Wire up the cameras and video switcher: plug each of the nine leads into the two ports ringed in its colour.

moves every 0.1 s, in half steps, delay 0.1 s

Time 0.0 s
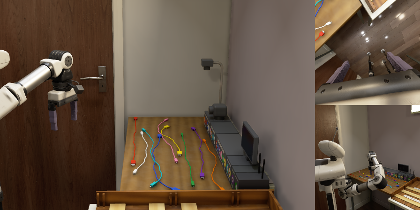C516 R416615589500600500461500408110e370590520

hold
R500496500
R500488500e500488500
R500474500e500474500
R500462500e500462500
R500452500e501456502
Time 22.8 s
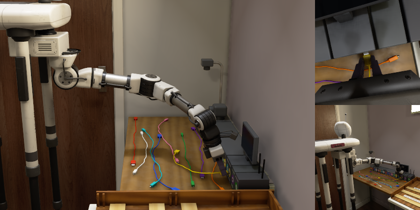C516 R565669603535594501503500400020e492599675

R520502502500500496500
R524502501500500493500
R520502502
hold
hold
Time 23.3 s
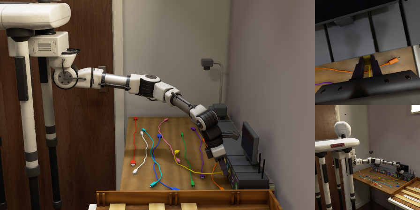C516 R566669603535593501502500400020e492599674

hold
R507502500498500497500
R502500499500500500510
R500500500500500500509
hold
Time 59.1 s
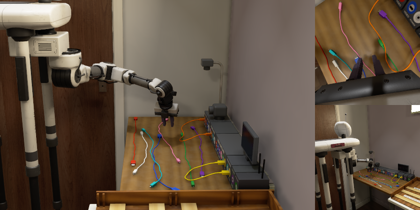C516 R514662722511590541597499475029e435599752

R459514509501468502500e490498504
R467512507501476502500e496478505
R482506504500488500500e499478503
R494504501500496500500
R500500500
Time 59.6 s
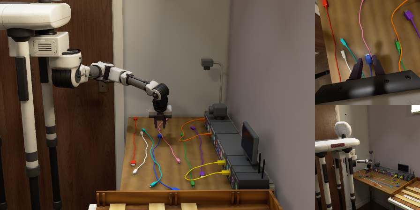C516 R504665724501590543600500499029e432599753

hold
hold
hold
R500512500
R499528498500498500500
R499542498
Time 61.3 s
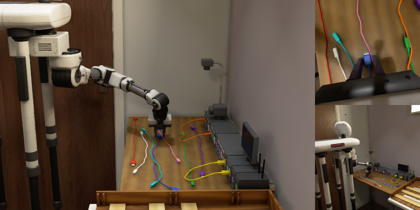C516 R504676724500590544600500500025e433604752

hold
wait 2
R500484500
R501466502500502500500
R501448513500510500500
R502440525500520500500
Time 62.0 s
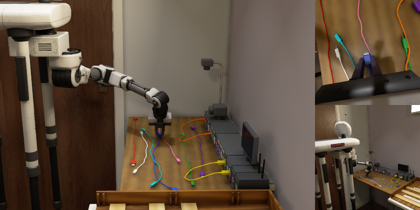C516 R504673724500590544600500500020e433603752

R503452536500528500500e466452517
R508470540500534500500
R516482537500536500500
R525488532500538500500
R530490526500538500500
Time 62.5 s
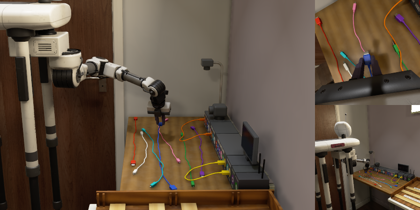C516 R506662732511590542597500474020e424593756

R534492521500536500500
R538494516500536500500e498482501
R542496514502536499500
R545496512500536500500
R549498510499538498500
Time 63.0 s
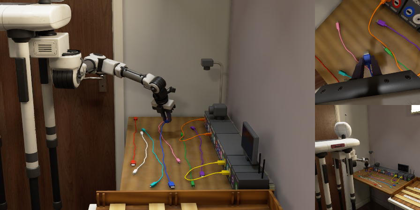C516 R514661737523590537584500446020e422589757

R549500507499538498500
R549500507500536500500e511492498
R551500506500536500500
R549500507500536500500
R548502505500538500500
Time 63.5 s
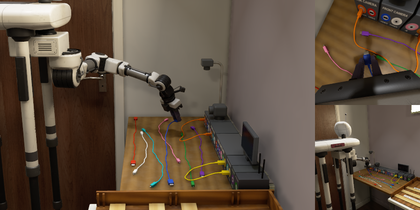C516 R529660739535590526559500419020e425588756

R550500504502538499500
R548500505502536499500
R548500505500536500500e522500493
R548502505500538500500e530502491
R551504506500536500500
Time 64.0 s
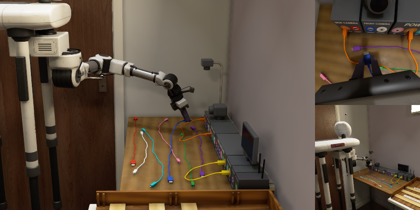C516 R542661740542590512529500404020e430590754

R553516505500532500500
R554528504500526500500
R544532503500516500500
R532526501
R517516501501502497500
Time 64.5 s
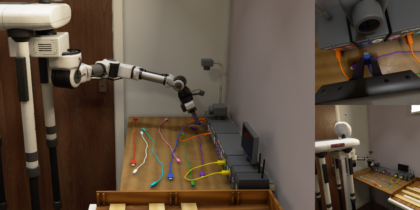C516 R555666741543590501503499400020e441596750

R509506499
R503502501
hold
hold
hold
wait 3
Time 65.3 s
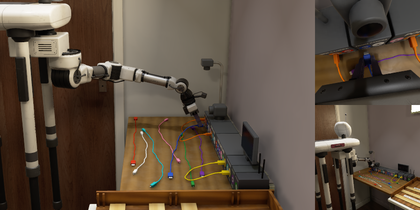C516 R558668741544590501502500400020e443598749

R507500500e510492496
R513500501
R514500500
R513500499
R512500500
R513500501
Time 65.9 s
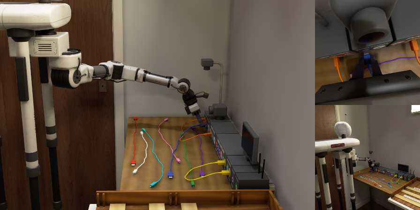C516 R560668741544590501502500400020e445597747

R513500501
R513500499
R517500501501500497500
R522502501500500493500
R520502502
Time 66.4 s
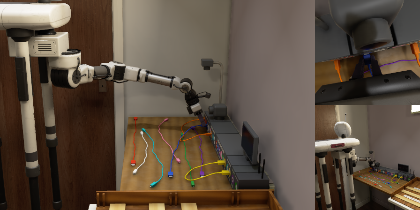C516 R563668741543590501502500400020e448598746

R514502500
hold
hold
R507500500501500497500
R501500502500500500510
R500500500500500500509
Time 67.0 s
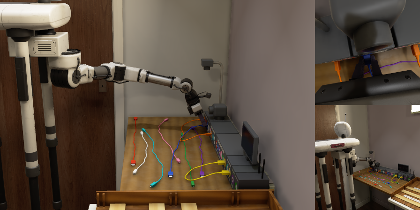C516 R563668741544590501502499400020e448598746

hold
hold
hold
hold
R498496501
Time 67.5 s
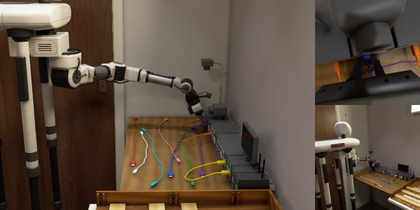C516 R564668741544590500502499400029e448598746

R493482500
R487468494500502500500
R475462468500512500500e479472516
R465464437499522503503
R463478410499532503500
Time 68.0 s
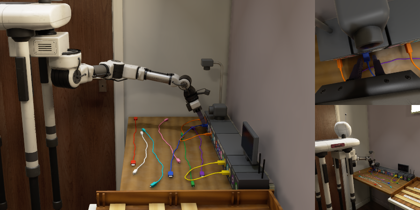C516 R561662739544590499499500400029e445595748

R463494396499538503500e484496508
R464502390499540503500e489496505
R463502391501540502500e497496502
R461502390501540502500e502502499
R461502390500540504500e511498495
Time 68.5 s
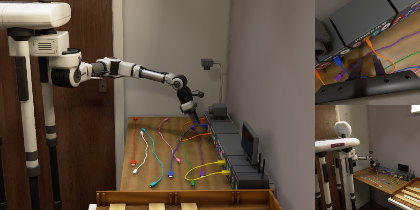C516 R550660713540591486467500406032e441592750

R464500390500540504500
R463502391501540502500
R463500391501540502500e525500487
R463500391501540502500e530498484
R463500391501540502500e535498480
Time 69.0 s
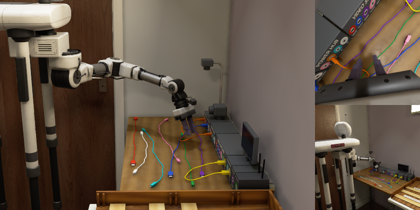C516 R539660684531592474435500424032e446592748

R461502392501540502500e541504475
R461502392502540503500e542502473
R461502392502540503500e546504469
R461506392501538502500e551506461
R461508392501538502500e552506458
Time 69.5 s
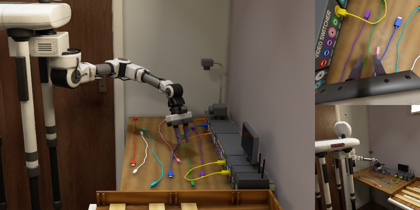C516 R528660655518593467412500453032e456593741

R460512395503540501500e555508452
R460516395503540501500e554514447
R463520400501538502500e554510443
R466522408500534500500
R475516430502526499500
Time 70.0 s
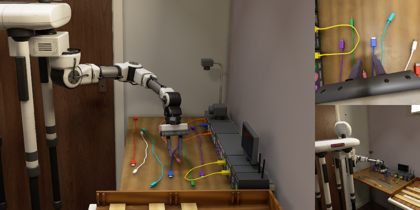C516 R517664628504593464401500487032e471595727

R482510452500518500500
R492506476500508500500
hold
hold
hold
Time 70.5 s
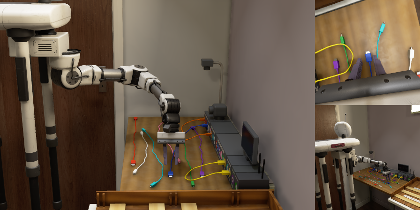C516 R513666617500594465400500501032e476597719

hold
R499514498500502500500
R498530497
R498544497500502500500
R501548497500502500500e502520492
R499540498
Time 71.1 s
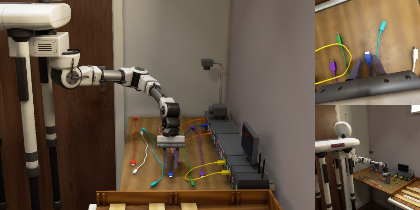C516 R513672616499594465400500502032e476600719

R500528500
hold
R501508502
R501508502500500500468
hold
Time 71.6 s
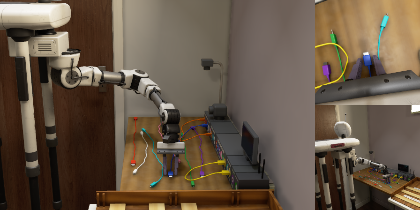C516 R513677616499593465400500503032e476603718

hold
hold
hold
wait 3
R503490501
R500472504502498499500
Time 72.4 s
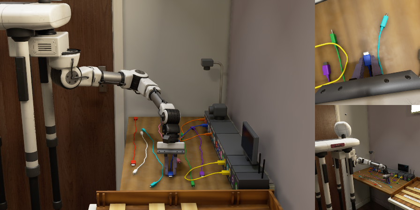C516 R513677616499593464400500503020e476603718

R493450519500488500500
R488442538500476500500e476460541
R485454555500468500500e463464554
R484472562500464500500e455474556
R487482562498462501500e451484554
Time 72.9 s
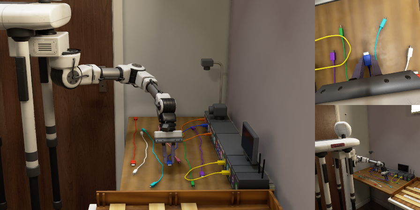C516 R511667624505594465401500488020e472596726

R491484560498462501500
R496488557501462502500
R503488554501462502500
R513490551500462500500
R519490549500462500500
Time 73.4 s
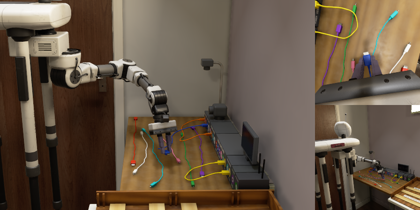C516 R510663639516594468411500454020e460593738

R528492544500462500500e482492513
R534494540500462500500e489492509
R544496536502462499500e500498500
R550498535502462499500e505502497
R557498530500464500500e514500489
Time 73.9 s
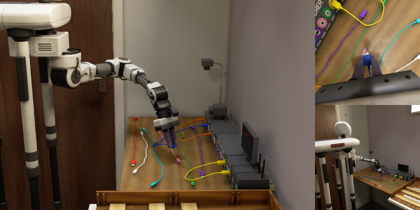C516 R517661650525593475430499429020e456592741

R562500527500462500500e519502486
R564500526500462500500e521502484
R564502526501462497500e523506481
R565502528501462497500e523502481
R562504527500462500500
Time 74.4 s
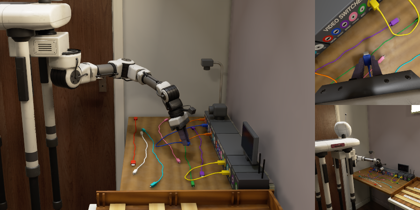C516 R534661658533593486462500408020e460592738

R562504527500462500500
R564508526500462500500
R564518523500468500500
R561528518501474497500e529514468
R548532512501484497500e522510475
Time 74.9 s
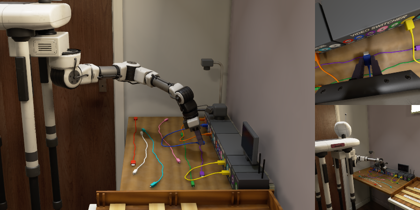C516 R551663664535594498495499400020e468595730

R534530505
R520520502
R510508501500500500500
hold
hold
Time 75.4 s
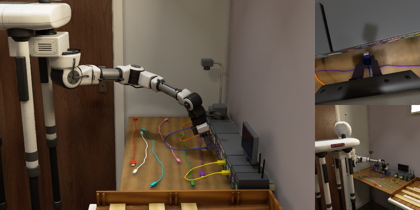C516 R559669666536593500502500400020e472598726

hold
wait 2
R506498499
R513498499500498500500
R513500499
R513502501
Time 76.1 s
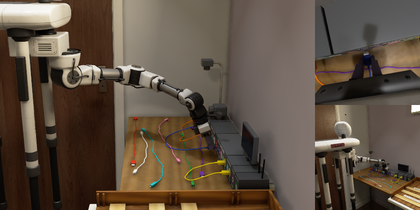C516 R561669666536593501503500400020e473598725

R513500501
R512500500
R512498500
R513498499
R519500500500500496500
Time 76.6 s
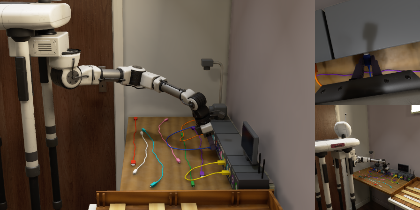C516 R564669666535594501503500400020e474598723

R523502500500500493500
R519502500
hold
hold
R507500500501500497500
R502500499500500500510
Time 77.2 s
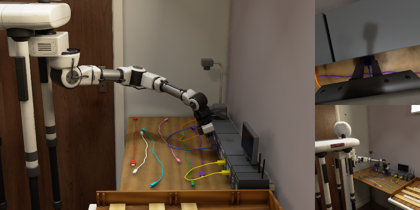C516 R565669666536593501503500400020e475599722

R500500500500500500509
R502500499499500498500
hold
hold
hold
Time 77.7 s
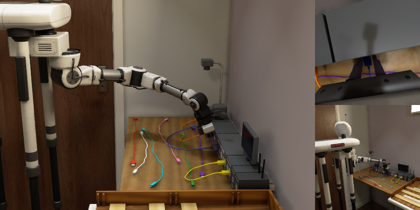C516 R565669666536593501503500400030e475599722

R497498499
R493484500
R489466497500502500500e496478509
R482458483500512500500e496474509
R476460465500524500500e495474510
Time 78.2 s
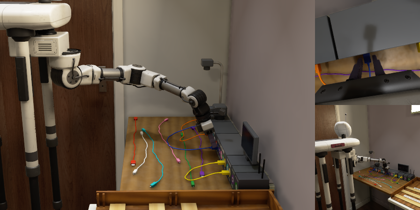C516 R564664665536593501502500400029e474597723

R476476451500534500500
R479490447501538502497
R482498445501538502500
R481500443498538501500
R481500443498540501500
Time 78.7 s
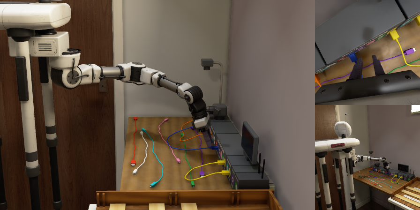C516 R558660652534594490470501405029e474594723

R480500446500540500500e506500491
R480500446500540500500e510498486
R479500444500538500500e509500487
R479500444500538500500e511504484
R479500447500540500500e511504484
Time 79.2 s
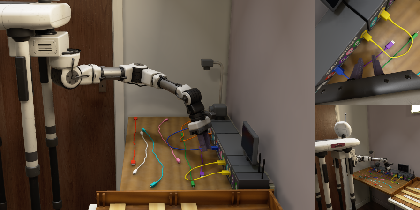C516 R552660638528593478438500421026e476595720

R478500446500540500500
R478500446500538500500
R479502447500538500500
R479502447500538500500
R479504447500538500500
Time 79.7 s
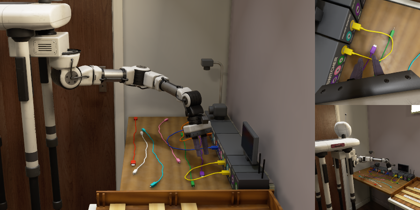C516 R546660624519593470414501448026e480596714

R479504447499540503500e516504469
R479506447501540502500e516502466
R479508447500538500500e517506463
R478512446500538500500e516512462
R479514447500538500500e515514460
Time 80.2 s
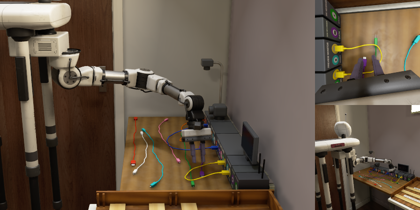C516 R540662610506594465402500482026e484598706

R477516448500540500500e514514458
R479516452500538500500e512512459
R483516458500532500500e510512463
R486514466500524500500e509508469
R493508481500514500500
